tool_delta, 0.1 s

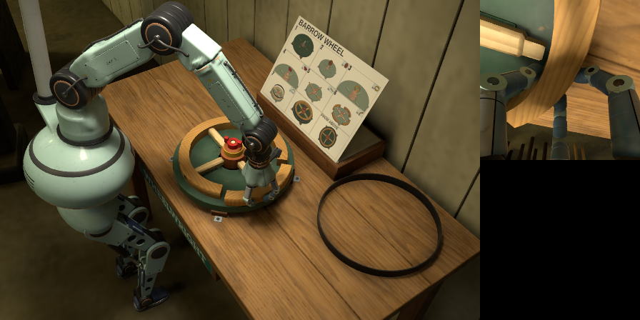R 53 1134 928, 1 100 1, 37 0 -93, 36, tips 0 -31 147, 20 12 145, -20 12 145. Base. Camera 1207, 0 73 69, 100 0 0

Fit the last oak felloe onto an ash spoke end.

R498493502500500500485t500516494i499490498m500491498 B500500500
